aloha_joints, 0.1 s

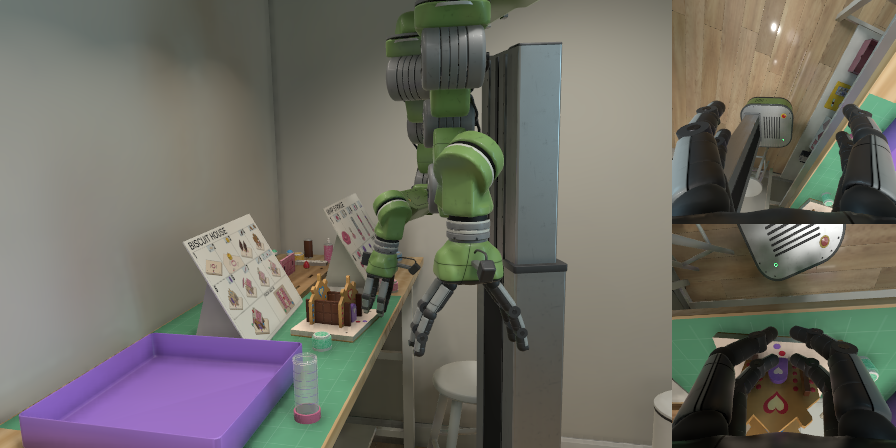R joints -59 -45 22 115 133 111 133, 203 -90 58, 17 -9 -98, 35 94 -3, 12, tips 18 -14 147, 18 14 147, -18 15 147, -18 -14 147. L joints 80 -46 78 76 127 139 -133, 132 493 190, 0 0 -100, 100 1 0, 126, tips 18 74 147, 18 -74 147, -18 -74 147, -18 74 147. Torso joints 833. Base. Camera 347 1275 496, -4 -99 -16, -100 5 -3
[1.400, -0.801, 1.365, 1.326, 2.214, 2.429, -2.322, 1.00, 0.018, 0.074, 0.147, 0.018, -0.074, 0.147, -0.018, -0.074, 0.147, -0.018, 0.074, 0.147, -1.030, -0.788, 0.377, 2.009, 2.316, 1.934, 2.320, 0.10, 0.018, -0.014, 0.147, 0.018, 0.014, 0.147, -0.018, 0.015, 0.147, -0.018, -0.014, 0.147, 0.833, 0.000, 0.000, 0.000]

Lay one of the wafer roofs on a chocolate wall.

[1.400, -0.800, 1.365, 1.326, 2.214, 2.428, -2.322, 1.00, 0.018, 0.074, 0.147, 0.018, -0.074, 0.147, -0.018, -0.074, 0.147, -0.018, 0.074, 0.147, -0.951, -0.794, 0.530, 2.009, 2.224, 2.181, 1.937, 0.09, 0.018, -0.014, 0.147, 0.018, 0.014, 0.147, -0.018, 0.014, 0.147, -0.018, -0.015, 0.147, 0.833, 0.000, 0.000, 0.000]
